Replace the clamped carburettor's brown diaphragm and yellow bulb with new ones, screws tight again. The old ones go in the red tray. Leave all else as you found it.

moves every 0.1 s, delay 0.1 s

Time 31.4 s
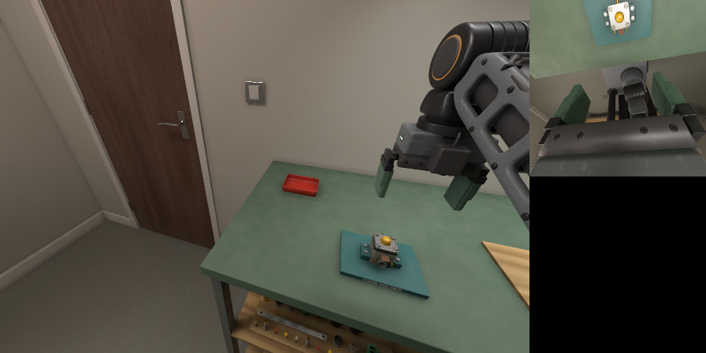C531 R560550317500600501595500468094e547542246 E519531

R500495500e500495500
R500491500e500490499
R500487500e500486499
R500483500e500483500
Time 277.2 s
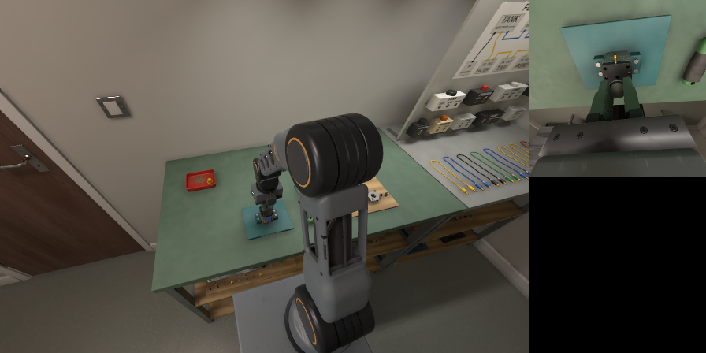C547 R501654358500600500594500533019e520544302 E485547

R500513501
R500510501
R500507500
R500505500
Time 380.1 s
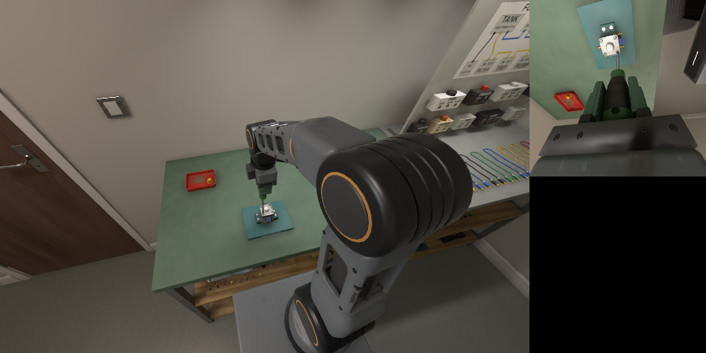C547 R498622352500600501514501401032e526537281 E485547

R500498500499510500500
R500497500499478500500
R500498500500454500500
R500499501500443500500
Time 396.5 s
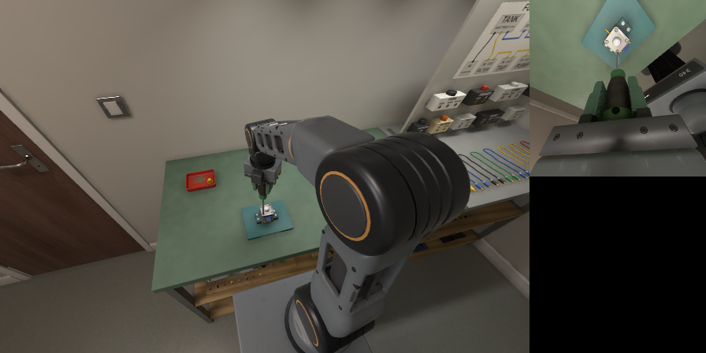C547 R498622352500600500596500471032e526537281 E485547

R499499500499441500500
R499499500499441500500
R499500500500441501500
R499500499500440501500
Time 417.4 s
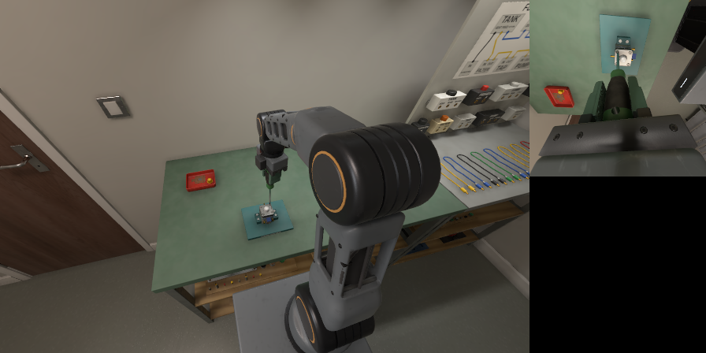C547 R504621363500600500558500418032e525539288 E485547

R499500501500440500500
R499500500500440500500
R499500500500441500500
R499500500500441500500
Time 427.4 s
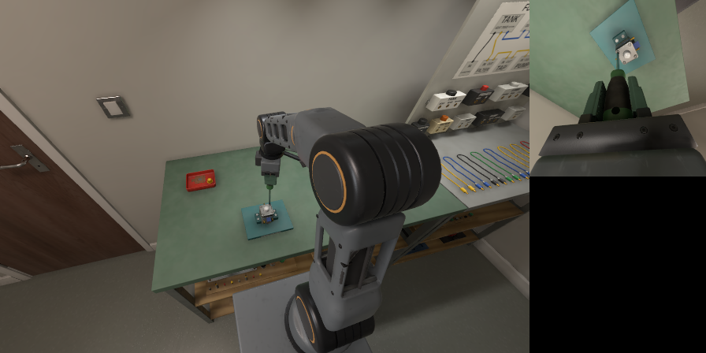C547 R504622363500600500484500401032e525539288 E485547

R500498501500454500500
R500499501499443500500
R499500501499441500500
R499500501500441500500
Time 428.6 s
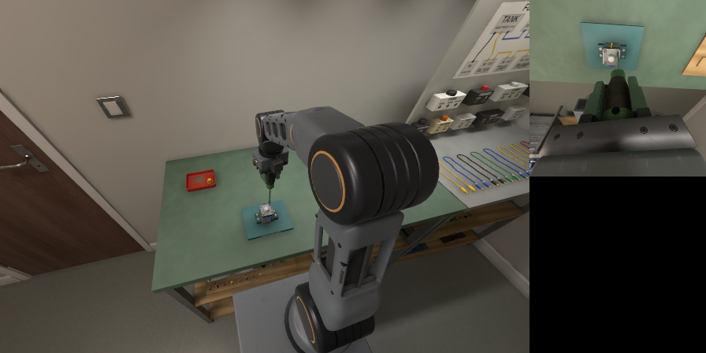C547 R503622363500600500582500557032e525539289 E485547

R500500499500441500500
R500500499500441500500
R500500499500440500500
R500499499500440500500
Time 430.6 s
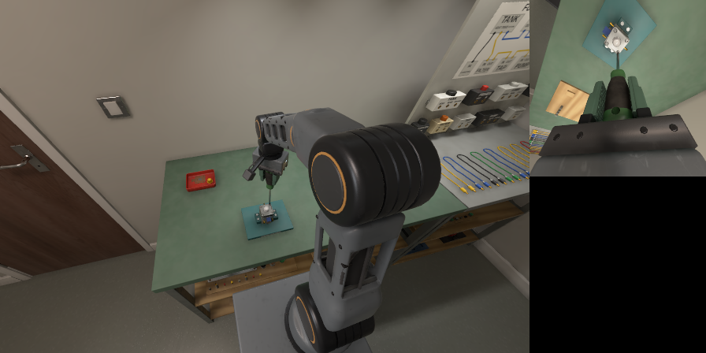C547 R503622362500600501416500555032e525539288 E485547

R499503501500560500500
R500503501500561500500
R500503501500561500500
R500503501500560500500
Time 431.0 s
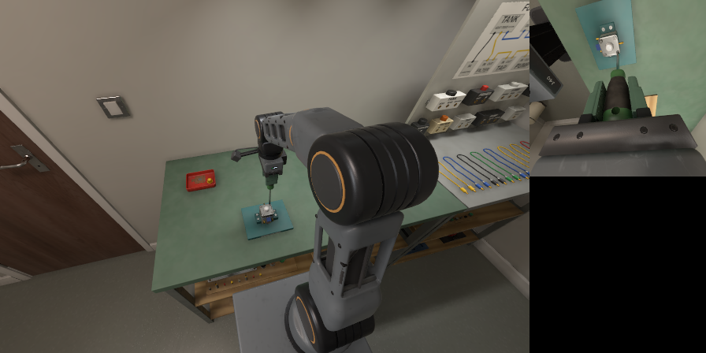C547 R503622363500600501490499599032e525539289 E485547

R500503501500560500500
R501503501500561500500
R501503501500561500500
R501503501500560500500
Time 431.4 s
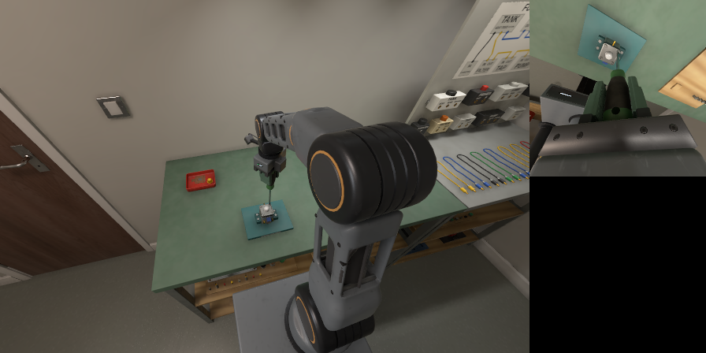C547 R503622363500600500571500571032e525539289 E485547

R501503500500560500500
R501503500500561500500
R501503500500561500500
R501503500500560500500
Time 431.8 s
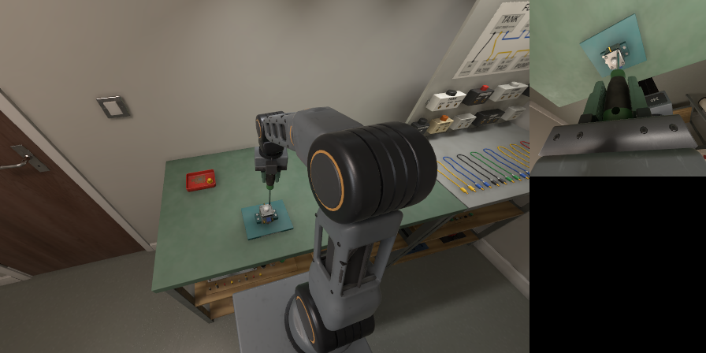C547 R504623363500600500599500490032e525539289 E485547

R501503499500560500500
R501503499500561500500
R501503499500561500500
R500503499500560500500
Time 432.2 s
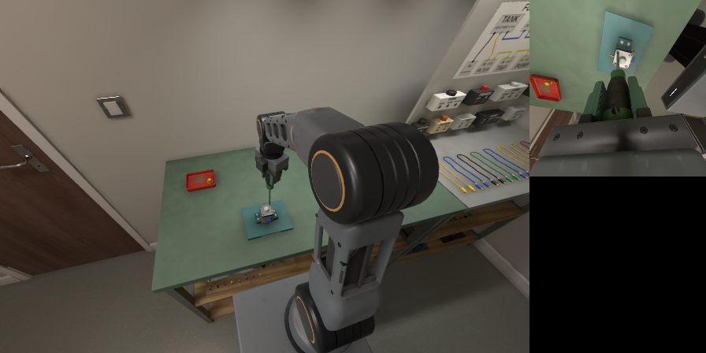C547 R504623363500600500555500416032e525539289 E485547

R500503499500556500500
R500500499500536500500
R500498500500510500500
R500497500499478500500
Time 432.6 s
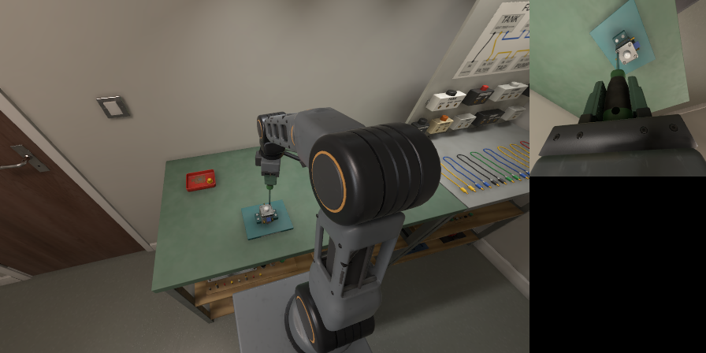C547 R504623363500600500484500401032e525539288 E485547

R500498501500454500500
R500499501500443500500
R499500501500441500500
R499500501500441500500
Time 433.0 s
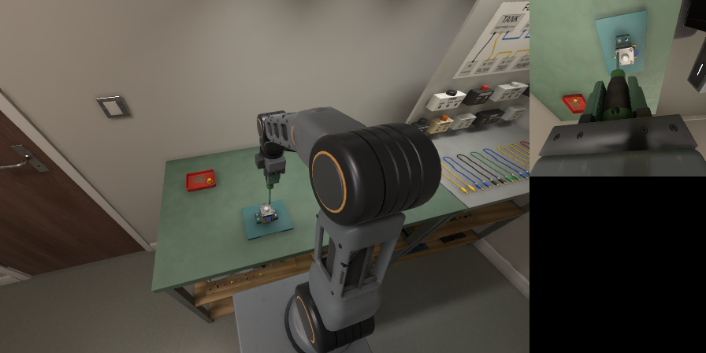C547 R504622363500600500538500408032e525539288 E485547

R499500501500440500500
R499499500499440500500
R499500500499441500500
R499500500500441500500
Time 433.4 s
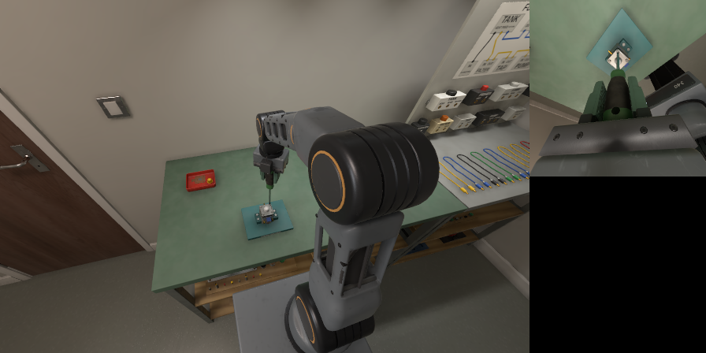C547 R504622363500600500596500472032e525539289 E485547

R499500500500441501500
R499500500500440500500
R499500500500440500500
R499500499500441500500
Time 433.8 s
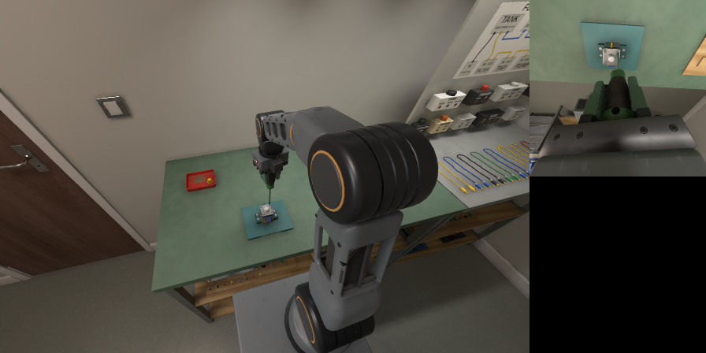C547 R504622363500600500582500557032e525539289 E485547

R500499498500441500500
R500499499500441500500
R500500499499441500500
R500500499499440500500
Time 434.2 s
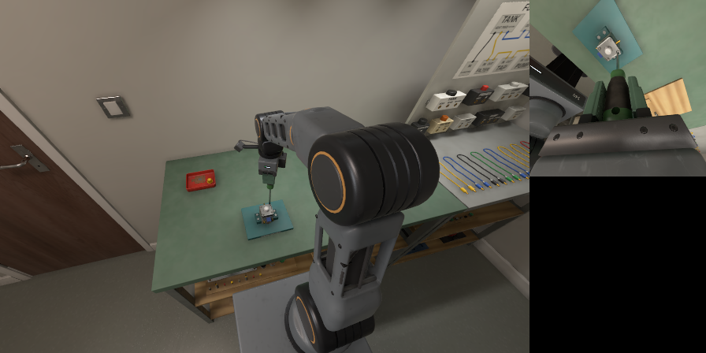C547 R503622363500600500508500600032e525539288 E485547

R501500499500440501500
R501500499500441501500
R501499499500441500500
R501499500500440500500
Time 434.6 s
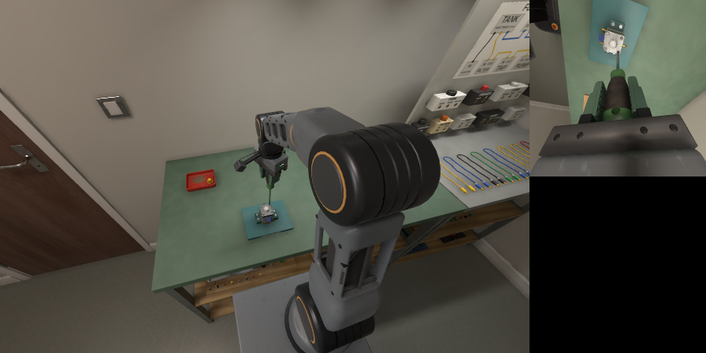C547 R503622362500600500428500569032e525539288 E485547

R501500499500444500500
R501503500500465500500
R500504500
hold
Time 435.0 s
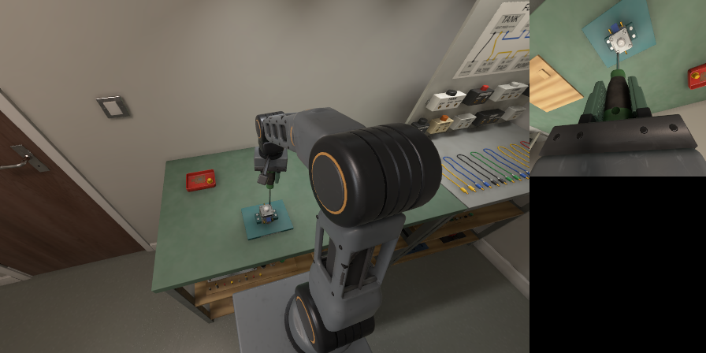C547 R504622362500600500400500502032e525539288 E485547

R500503500
hold
hold
R500504500500524500500
R500504500500548500500
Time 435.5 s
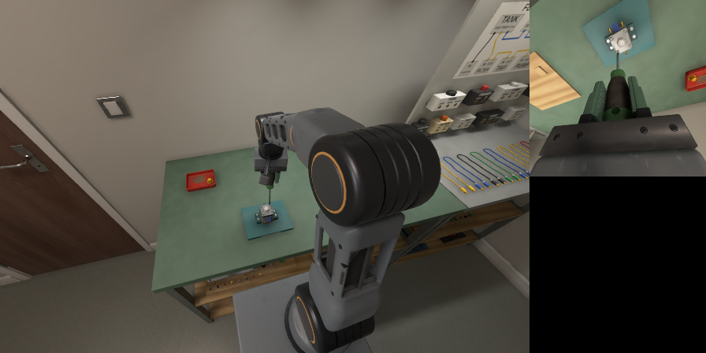C547 R504622362500600500400500505032e525539288 E485547

R499503500500558500500
R499503501500559500500
R499503501499559500500
R500503501499560500500
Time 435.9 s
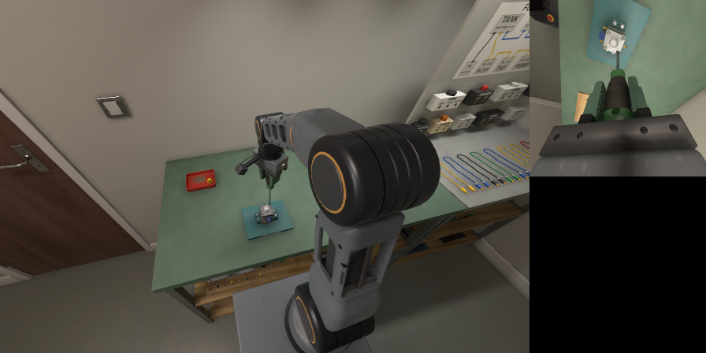C547 R503623363500600501437500578032e525539288 E485547

R500503501500560500500
R500503501500560500500
R500503501500559500500
R500503501500559500500
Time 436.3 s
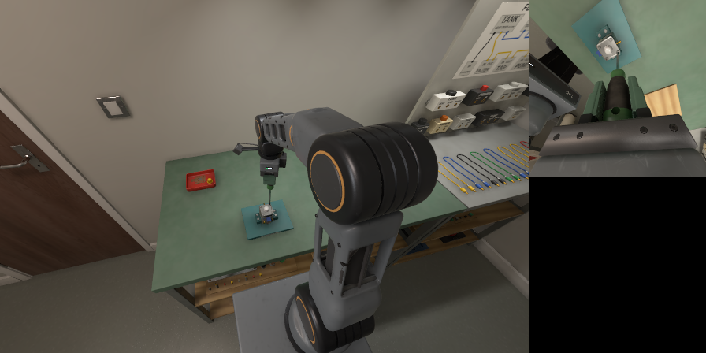C547 R503623363500600500520500598032e525539289 E485547

R501503501500560500500
R501503501500560500500
R501503501500559500500
R501503501500559500500
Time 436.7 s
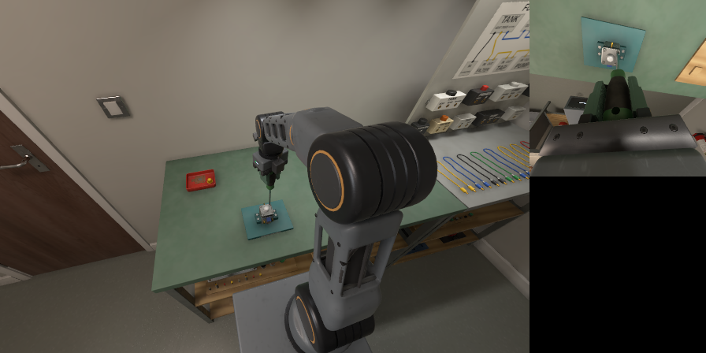C547 R504623363500600500588500548032e525539289 E485547

R501503500500560500500
R501503500500558500500
R501503500500552500500
R501503500500546500500
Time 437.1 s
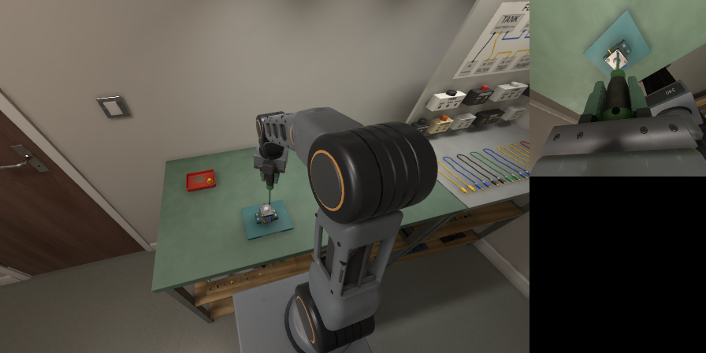C547 R504623363500600500594500466032e525539289 E485547

R501503499500543500500
R501503499500542500500
R500503499500542500500
R500503499499542500500
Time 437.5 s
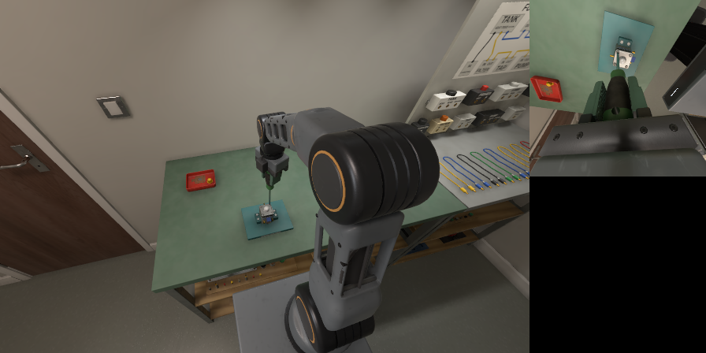C547 R504623363500600501556501417032e525539289 E485547

R500503499499543500500
R500503499500543500500
R500503499500542500500
R500503499499539500500
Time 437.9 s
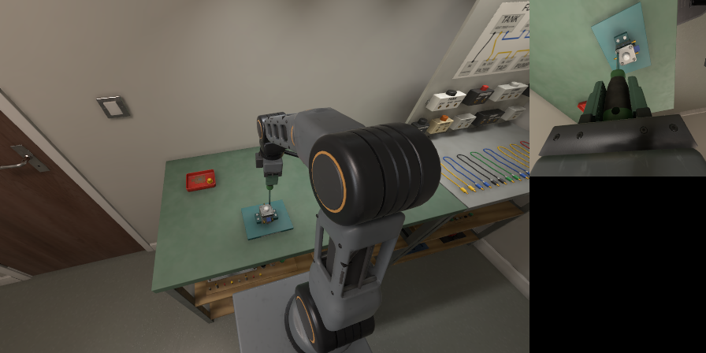C547 R504623363500600501498501400032e525539288 E485547

R500503500499526500500
hold
hold
hold
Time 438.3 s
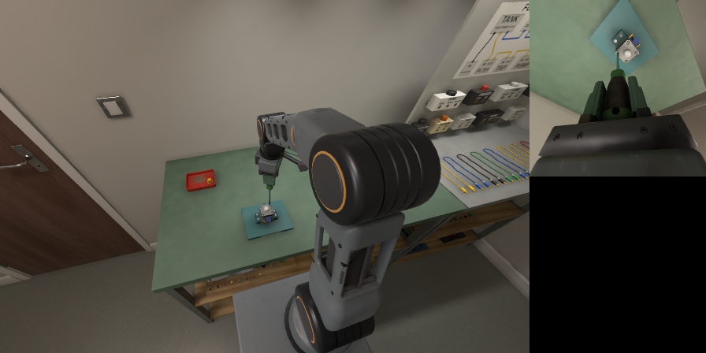C547 R504623363500600500470500405032e525539288 E485547

R500503499500515500500
R500503499500529500500
R499503499499534500500
R499503500499534500500
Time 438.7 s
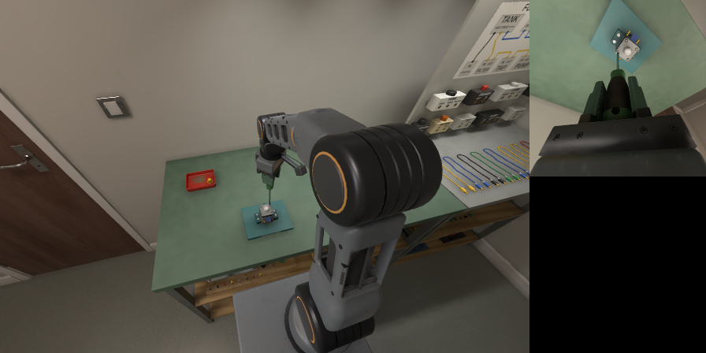C547 R504623363500600501446500416032e525539288 E485547

R499503499499534500500
R499503499500532500500
R500503499500521500500
R500503500499509500500
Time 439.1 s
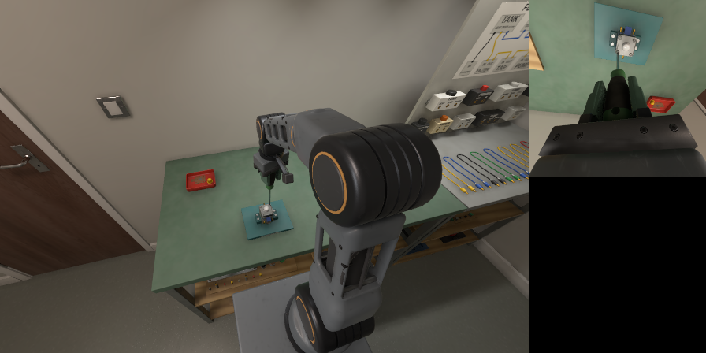C547 R504623362500600501415500447032e525539288 E485547

R500503500499504500500
hold
hold
R500503500499494500500
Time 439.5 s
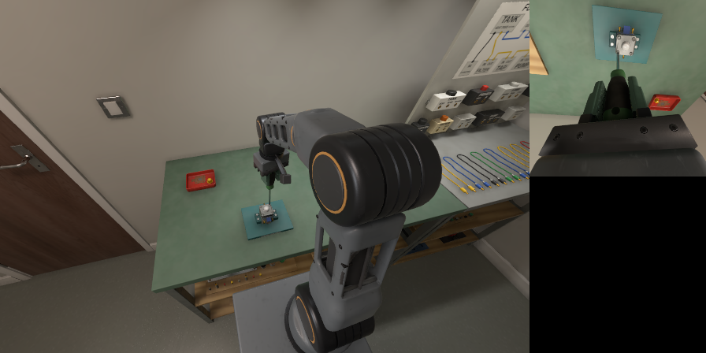C547 R504623362500600501414500450032e525539288 E485547

R500502500499487500500
R500500500499490500500
R500497500500492500500
R500497500500475500500
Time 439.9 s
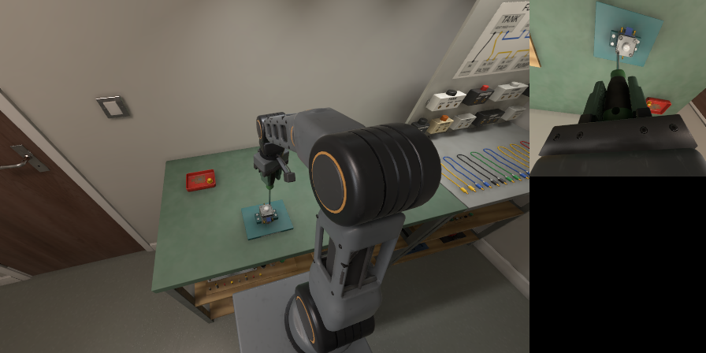C547 R504623362500600500421500439032e525539288 E485547

R501498500500455500500
R501500501499445500500
R501500501499442500500
R500499501500442501500
